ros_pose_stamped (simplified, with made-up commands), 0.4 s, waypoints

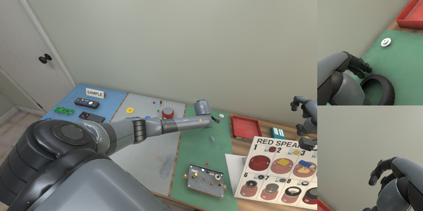R 592 -180 1164, 49 0 -87, 82 34 46, 26, tips 17 17 108, 27 75 109, 6 44 74, -13 40 67. L 682 94 841, 0 0 -100, -100 1 0, 94, tips 17 8 123, 29 -102 124, 6 -102 125, -13 -40 67. Base. Camera 115 45 1516, 55 38 -74, 57 -82 0
right_pose: {position: {x: 0.5915, y: -0.1804, z: 1.1638}, orientation: {x: 0.554, y: 0.793, z: 0.147, w: 0.207}}
right_gripper: {position: 0.0257}
right_thumb: {thumb_x: 0.0169, thumb_y: 0.0170, thumb_z: 0.1077}
right_index: {index_x: 0.0265, index_y: 0.0748, index_z: 0.1088}
right_middle: {middle_x: 0.0056, middle_y: 0.0436, middle_z: 0.0745}
right_ring: {ring_x: -0.0131, ring_y: 0.0404, ring_z: 0.0667}
left_pose: {position: {x: 0.6816, y: 0.0942, z: 0.8406}, orientation: {x: 0.704, y: -0.710, z: -0.001, w: 0.000}}
left_gripper: {position: 0.0942}
left_thumb: {thumb_x: 0.0168, thumb_y: 0.0084, thumb_z: 0.1228}
left_index: {index_x: 0.0287, index_y: -0.1022, index_z: 0.1244}
left_middle: {middle_x: 0.0056, middle_y: -0.1024, middle_z: 0.1246}
left_ring: {ring_x: -0.0131, ring_y: -0.0403, ring_z: 0.0665}
base: {forward: 0.0000, left: 0.0000, turn_left: 0.000}

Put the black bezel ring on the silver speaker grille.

right_pose: {position: {x: 0.5913, y: -0.1802, z: 1.1640}, orientation: {x: 0.554, y: 0.793, z: 0.147, w: 0.208}}
right_gripper: {position: 0.0264}
right_thumb: {thumb_x: 0.0169, thumb_y: 0.0169, thumb_z: 0.1077}
right_index: {index_x: 0.0262, index_y: 0.0749, index_z: 0.1087}
right_middle: {middle_x: 0.0056, middle_y: 0.0436, middle_z: 0.0746}
right_ring: {ring_x: -0.0133, ring_y: 0.0404, ring_z: 0.0660}
left_pose: {position: {x: 0.6819, y: 0.0940, z: 0.8375}, orientation: {x: 0.707, y: -0.707, z: 0.000, w: 0.001}}
left_gripper: {position: 0.0889}
left_thumb: {thumb_x: 0.0168, thumb_y: 0.0024, thumb_z: 0.1238}
left_index: {index_x: 0.0287, index_y: -0.0982, index_z: 0.1244}
left_middle: {middle_x: 0.0056, middle_y: -0.0991, middle_z: 0.1245}
left_ring: {ring_x: -0.0133, ring_y: -0.0402, ring_z: 0.0666}
base: {forward: -0.0001, left: 0.0000, turn_left: 0.000}
